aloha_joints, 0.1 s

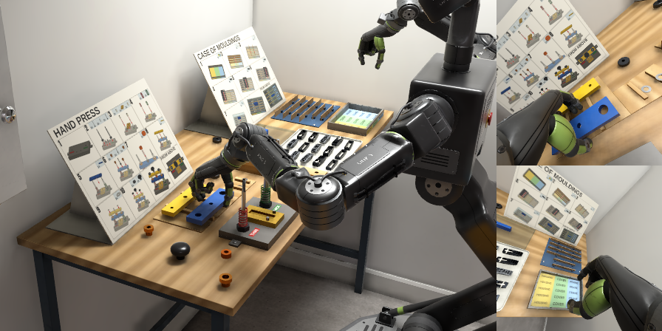R joints 117 98 -84 129 80 -93 48, 343 -420 232, 0 1 -100, 94 -34 0, 27, tips 15 18 125, 15 75 126, 7 44 74, -10 40 66, -21 39 60. L joints 51 63 -53 108 50 -68 42, 517 313 38, 0 1 -100, -100 0 0, 58, tips 15 -11 124, 24 -84 125, 7 -83 125, -10 -40 66, -22 -39 60. Torso joints 339. Base. Camera -184 1580 828, 39 -81 -43, -90 -44 2
[0.889, 1.093, -0.921, 1.880, 0.875, -1.185, 0.733, 0.60, 0.015, -0.011, 0.124, 0.024, -0.084, 0.125, 0.007, -0.083, 0.125, -0.010, -0.040, 0.066, -0.022, -0.039, 0.060, 2.042, 1.702, -1.471, 2.255, 1.388, -1.632, 0.844, 0.28, 0.015, 0.018, 0.125, 0.015, 0.075, 0.126, 0.007, 0.044, 0.074, -0.010, 0.040, 0.066, -0.021, 0.039, 0.060, 0.339, 0.000, 0.000, 0.000]

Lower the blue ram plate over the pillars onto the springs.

[0.872, 1.088, -0.926, 1.873, 0.858, -1.166, 0.738, 0.60, 0.015, -0.011, 0.124, 0.024, -0.084, 0.125, 0.007, -0.083, 0.125, -0.010, -0.040, 0.066, -0.022, -0.039, 0.060, 2.042, 1.702, -1.471, 2.255, 1.388, -1.632, 0.844, 0.28, 0.016, 0.018, 0.125, 0.015, 0.076, 0.126, 0.006, 0.044, 0.074, -0.010, 0.040, 0.065, -0.021, 0.039, 0.059, 0.339, 0.000, 0.000, 0.000]
